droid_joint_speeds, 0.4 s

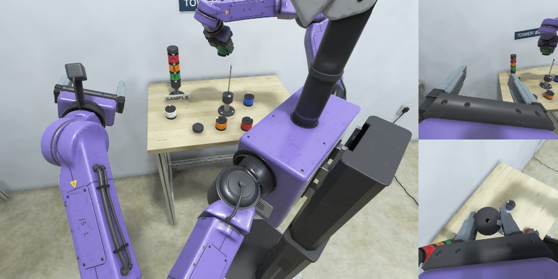R joints 147 20 48 89 61 131 74, 516 -238 1144, 12 -64 -76, -98 -18 0, 50. L joints 108 113 111 131 -39 -44 156, 424 329 1259, 83 -55 -7, -54 -77 -34, 94. Torso joints 689. Base. Camera -63 479 1541, 46 -52 -72, -72 -69 3

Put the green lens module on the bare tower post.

[-0.14, -0.48, -0.19, -0.53, 0.14, 0.55, 0.07, 0.64, 0.00, 0.00, 0.01, 0.00, -0.01, 0.00, 0.01, 0.00, 0.000, 0.000, 0.000, 0.000]
